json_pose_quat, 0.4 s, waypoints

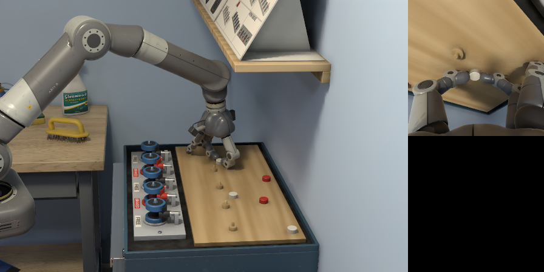R 749 37 18, 13 6 -99, -16 99 3, 20, tips 0 -25 157, 30 116 164, 0 18 159, -30 113 166. Base. Camera -168 -1582 799, 44 83 -35, 89 -46 2
{"arm": {"position": [0.749, 0.037, 0.018], "rotation": [0.069, -0.079, 0.994, 0.023], "gripper": 0.020, "thumb": [0.000, -0.025, 0.157], "index": [0.030, 0.116, 0.164], "middle": [0.000, 0.018, 0.159], "ring": [-0.030, 0.113, 0.166]}, "base": [0.000, 0.000, 0.000]}

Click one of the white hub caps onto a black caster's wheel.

{"arm": {"position": [0.749, 0.035, 0.023], "rotation": [0.069, -0.079, 0.994, 0.021], "gripper": 0.005, "thumb": [0.000, -0.022, 0.156], "index": [0.030, 0.112, 0.168], "middle": [0.000, 0.014, 0.158], "ring": [-0.030, 0.104, 0.172]}, "base": [0.000, 0.000, -0.001]}
